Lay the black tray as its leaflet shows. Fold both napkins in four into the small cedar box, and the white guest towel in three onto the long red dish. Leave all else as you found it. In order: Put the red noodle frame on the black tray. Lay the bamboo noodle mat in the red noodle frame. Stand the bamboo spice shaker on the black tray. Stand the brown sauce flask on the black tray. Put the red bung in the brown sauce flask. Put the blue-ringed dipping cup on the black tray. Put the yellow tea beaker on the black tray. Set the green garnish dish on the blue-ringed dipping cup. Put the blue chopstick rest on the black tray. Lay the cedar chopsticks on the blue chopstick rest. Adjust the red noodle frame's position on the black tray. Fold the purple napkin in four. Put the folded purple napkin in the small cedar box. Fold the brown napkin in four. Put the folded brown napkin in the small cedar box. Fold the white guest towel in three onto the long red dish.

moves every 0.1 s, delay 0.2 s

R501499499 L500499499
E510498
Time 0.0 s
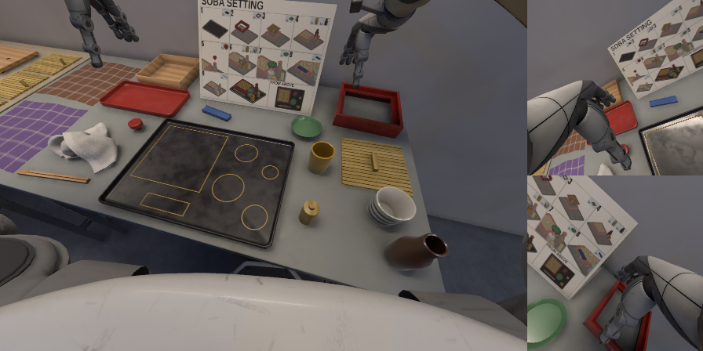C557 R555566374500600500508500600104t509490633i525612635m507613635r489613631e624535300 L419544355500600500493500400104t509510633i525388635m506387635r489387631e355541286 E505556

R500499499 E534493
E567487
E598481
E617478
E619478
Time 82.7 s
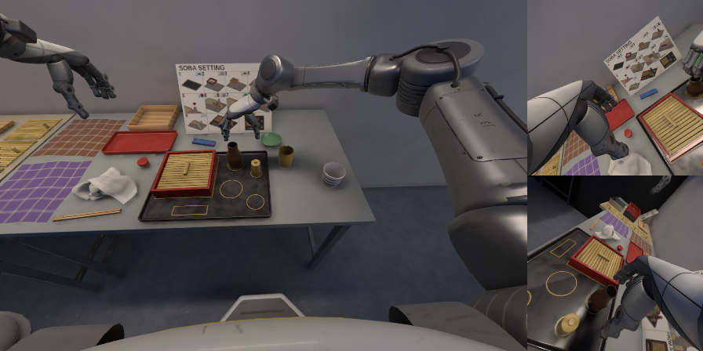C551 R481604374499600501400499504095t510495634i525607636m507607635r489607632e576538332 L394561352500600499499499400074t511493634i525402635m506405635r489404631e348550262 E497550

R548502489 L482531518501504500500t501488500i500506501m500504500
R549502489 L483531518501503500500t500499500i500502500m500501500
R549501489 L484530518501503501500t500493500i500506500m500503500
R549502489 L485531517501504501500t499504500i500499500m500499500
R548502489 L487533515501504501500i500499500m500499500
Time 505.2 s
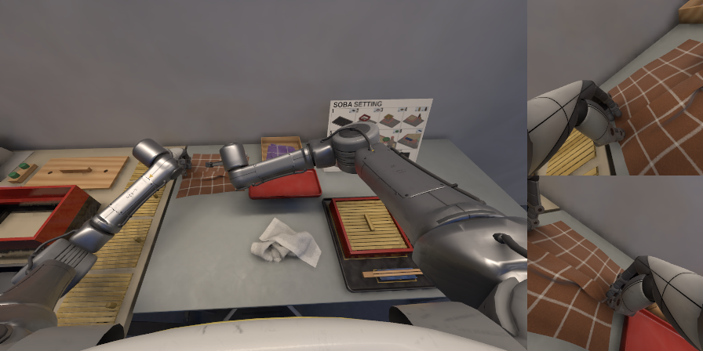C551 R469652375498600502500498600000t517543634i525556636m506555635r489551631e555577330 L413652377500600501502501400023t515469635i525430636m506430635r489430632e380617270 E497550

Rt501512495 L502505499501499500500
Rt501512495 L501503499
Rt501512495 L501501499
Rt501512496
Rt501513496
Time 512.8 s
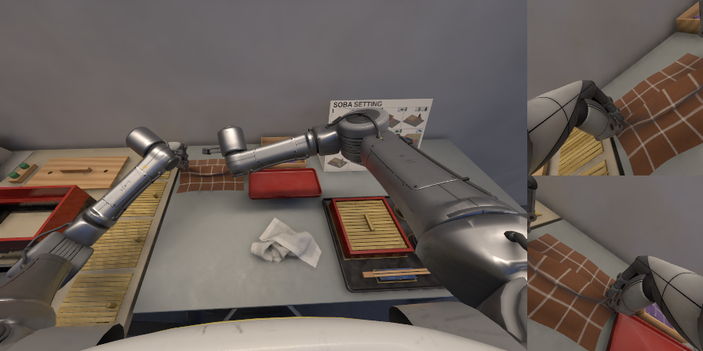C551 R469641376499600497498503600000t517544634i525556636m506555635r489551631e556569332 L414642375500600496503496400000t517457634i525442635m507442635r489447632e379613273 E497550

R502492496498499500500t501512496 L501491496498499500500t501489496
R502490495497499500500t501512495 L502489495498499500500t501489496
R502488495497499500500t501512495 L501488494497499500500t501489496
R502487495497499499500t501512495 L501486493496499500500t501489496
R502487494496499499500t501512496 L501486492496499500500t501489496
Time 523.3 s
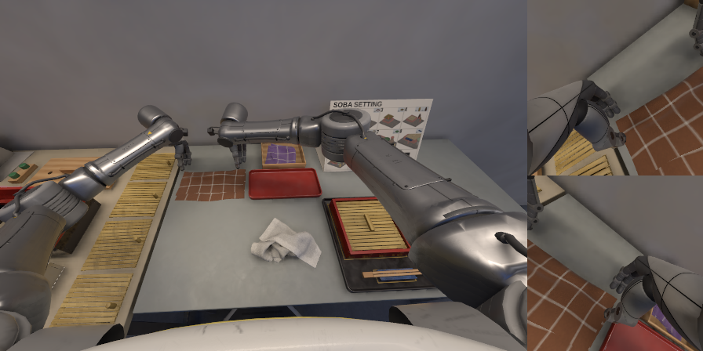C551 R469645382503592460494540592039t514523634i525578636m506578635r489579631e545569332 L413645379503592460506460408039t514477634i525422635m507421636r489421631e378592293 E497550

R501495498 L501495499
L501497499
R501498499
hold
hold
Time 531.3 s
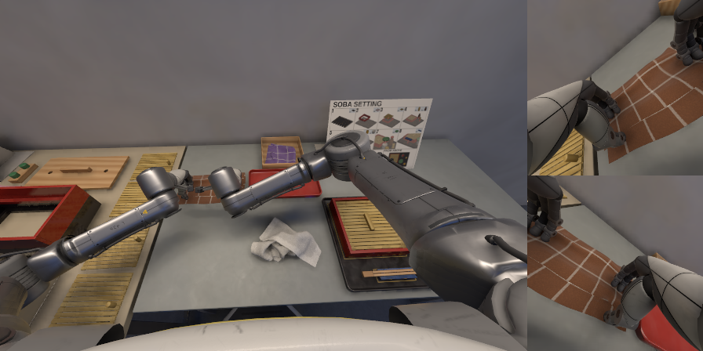C551 R466656354502600502497498600055t513516634i525588635m506586635r489587632e552583329 L420656353495600501509501400037t514475634i525421636m507423635r489423631e366609259 E497550

Rt500508500i500495500m500498500r500498500 Li500502500
R502501498t502524498i499489500m500492500r500497500
R502501498t503538493i499483498m500488499 Li499502500
R501501498t499496501i500503501m500500501r500502500 Li499502500
R501501498t498494502i501500501m500500501r500501500
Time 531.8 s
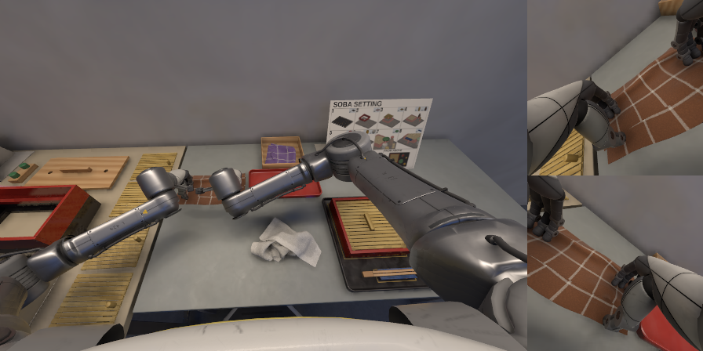C551 R466656353501600502497498600055t513517633i524586635m506591634r489587631e553583329 L420656352495600501509501400036t514475634i525422636m507423635r489423631e366609259 E497550

R501501497t499503500i500494499m500496500r500497500
R502502497500500501500t501515497i500488498m500492499r500493500
Rt500509499i500494499m500496500r500491500
R501500498t499500501m500498501r500491500
R501501497t498496502i500500501r500493500
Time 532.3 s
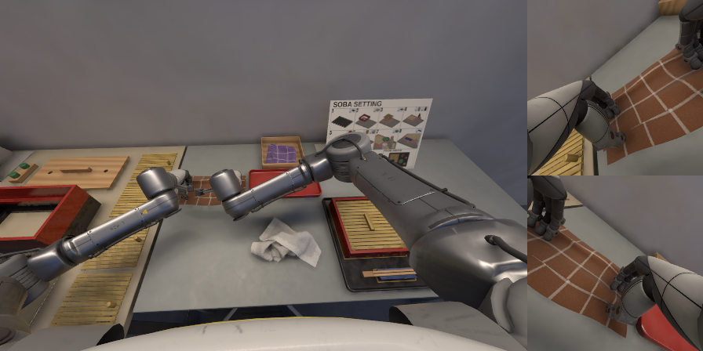C551 R466657352500600503496497600027t516534632i524574634m506582634r489584631e553584329 L420656353495600501509501400036t514475634i524424636m507423635r489423631e366609259 E497550

Rt499496501i500500501 Li501501499
Rt499496501m500499500r500497500
R501501499t499496501
Rt499496501
Rr500499500 Li500499501
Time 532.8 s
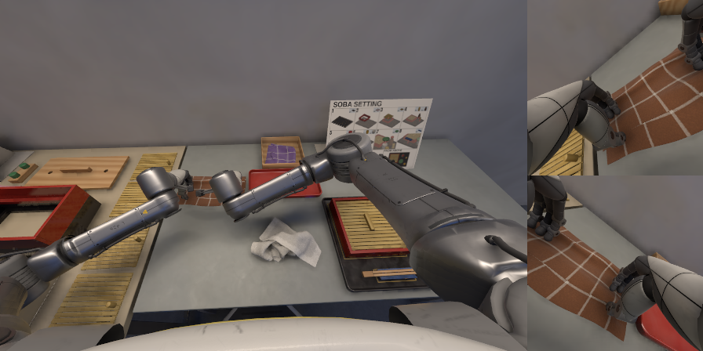C551 R466656351500600503497497600026t516534633i524573635m506580635r489573631e553584329 L420656352495600501509501400035t514475634i525425635m507423635r489423631e366609259 E497550

Rt499496501i500501500
Rt499496501
hold
Rt499496501 Li500498500
R502498499500499500500t499494501i500502500m500501500r500502500 L501498499500501500500t500503500i500495500m500497500r500497500
R502494500500498500500t498487502i501508501m500505501r500509501 L500494499499502499500i500494500
R502487501500497501500t497482501i500515501m500510501r500517500 L500487499499503498500
R502481501500495501500t497484500i500515500m500510500r500517500 L500481499500505497500i500499500r500499500
R502480502500493500500 L500481498500507497500i500501500
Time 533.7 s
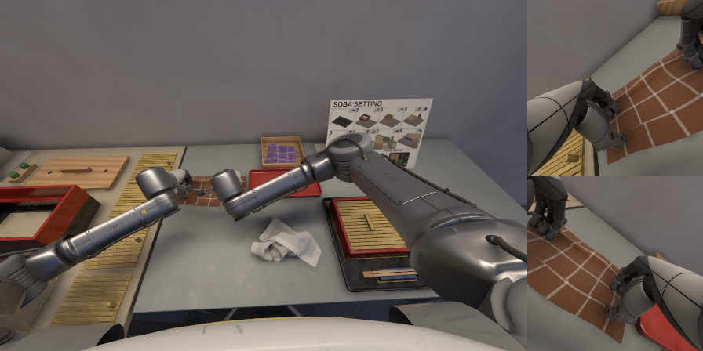C551 R466655351500600502495498600036t515527634i525577635m506582635r489575632e554583329 L420655352496600500508500400041t514477634i525420635m507421635r489421631e366608259 E497550

R501484504500492500500 L501485497500509498500
R500490506500491500500e505486504 L501491496500510500500
R499494507500490499500 L502495496500510500500
R499496506500490499500 L503497496500510500500
R499497506500490500500 L502497495501510500500
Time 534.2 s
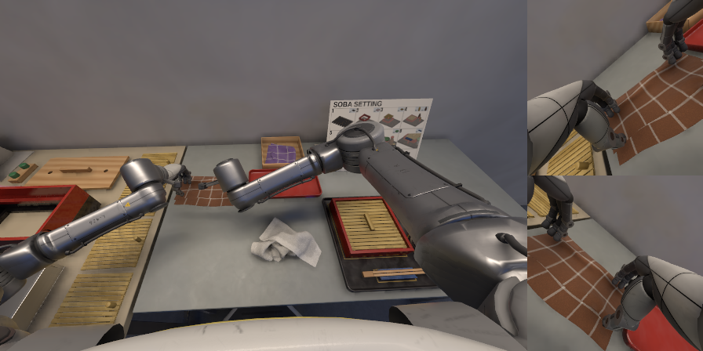C551 R466647353500600502482498598065t512511634i525592635m506592635r489592632e558576331 L420648351499600500493500400042t514478634i525420635m507420635r489420631e360601258 E497550

R500496507500490500500 L502497495501510500500
R500496507500490500500 L502497495501510500500
R499497506500490500500 L502497496501510500500
R499497506500490500500 L502498495500510500500
R500497506500490500500 L502497495500510500500
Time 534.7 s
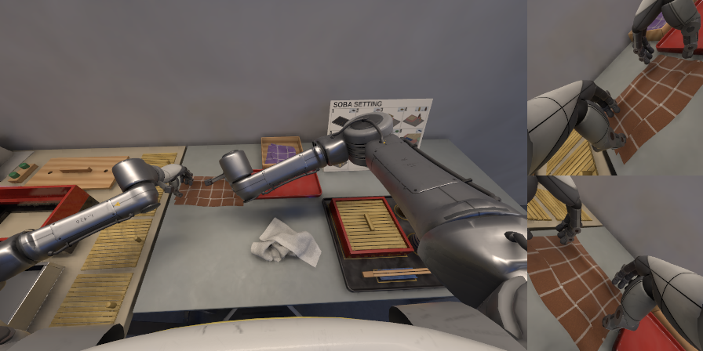C551 R465646358501600502463498593065t512511634i525592635m506592635r489592632e561572332 L421646349499600502474501403042t514478634i525420635m507420635r489420631e357596256 E497550

R500497506500490500500 L503497496501510500500
R499496506500490500500e501490502 L503497496501510500500
R499496506501490500500e501490502 L503497495500510500500
R499496506501490500500 L502497495500510500500
R500497506500490499500 L502497496500510500500
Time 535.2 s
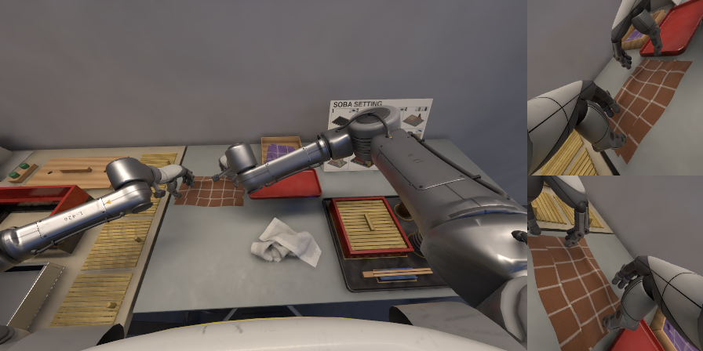C551 R464645361502600502446499584065t512511634i525592635m506592635r489592632e563567333 L421646347499600503456502410042t514478634i525420635m507420635r489420631e354590256 E497550

R500497507500490499500 L502497496501510500500
R499496506500490500500 L502497496501510500500
R499496506500491500500 L502497495500510500500
R500496506500491500500 L502497495500510500500
R499497506500490500500 L503497496501510500500
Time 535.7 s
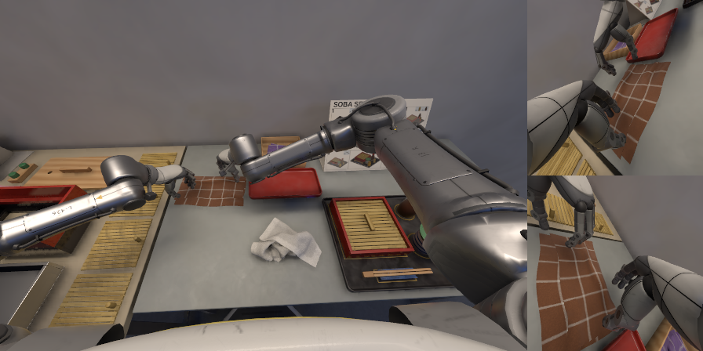C551 R463643365503600503431499572065t512511634i525592635m506592635r489592632e563562333 L422644346499600504440503420042t514478634i525420635m507420635r489420631e351583256 E497550

R498498506500490500500 L503498496501509500500
R496499505501490500500 L504499496500510500500
R495499505501490500500 L506500496500510499500
R495500505501490500500e489490501 L507500496501510499500
R494501505502490500500e487492501 L506501496501510499500
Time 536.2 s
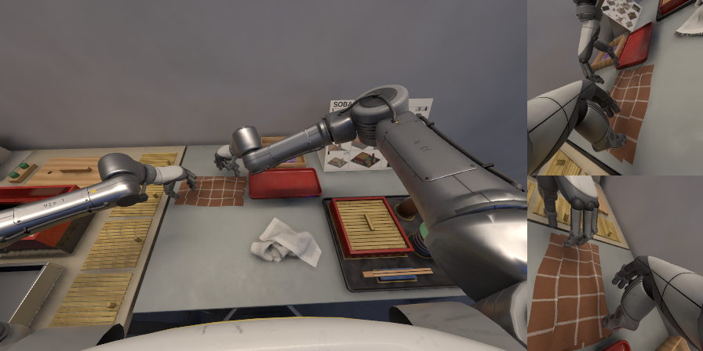C551 R462643369503600504418500558065t512511634i525592635m506592635r489592632e562558334 L423644344500600505426503433042t514478634i525420635m507420635r489420631e350577258 E497550

R493501504502490500500e484491501 L506501496501510499500
R493501504501491500500 L507501496501510499500
R494501505501491500500 L507501497500510499500
R494501504501490500500 L507501497500510499500
R494501504502490500500 L507500497501510500500
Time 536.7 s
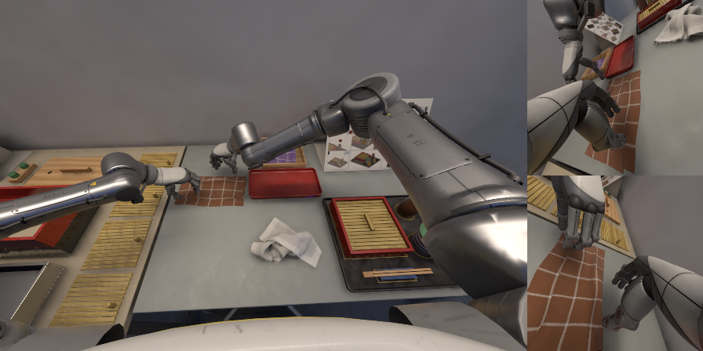C551 R458644372502600507409499541065t512511634i525592635m506592635r489592632e555552335 L427645342503600507414506449042t514478634i525420635m507420635r489420631e350574260 E497550

R493501504502490500500 L507501496501510500500
R493501504501490500500 L507501496501509499500
R492503502501490500500 L507501496501509499500
R493501504502491500500e436470482 L506501496500510499500
R494498506503491500500e449485483 L507501497500510499500
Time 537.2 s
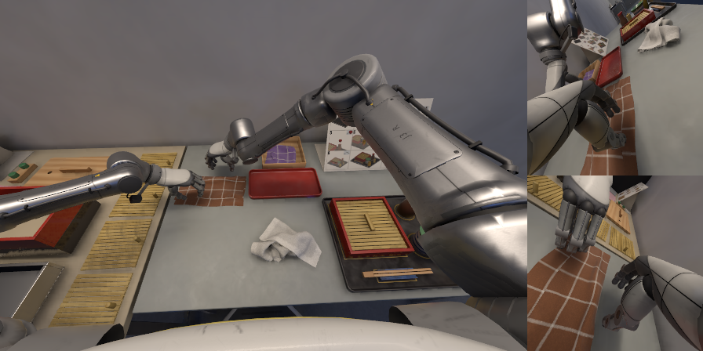C551 R453645375501600509403499522065t512511634i525592635m506592635r489592632e541543333 L430646341505600508406508466042t514478634i525420635m507420635r489420631e351573264 E497550

R496500504501490500500e467501488 L508500497501510500500
R496502503501491500500e481513495 L508501497501510500500
R494503503501491500500e493522500 L508502497501510499500
R492504503501490500500e501528502 L509504497500509499500
R491508502501492500500e498531501 L512508498500507499500
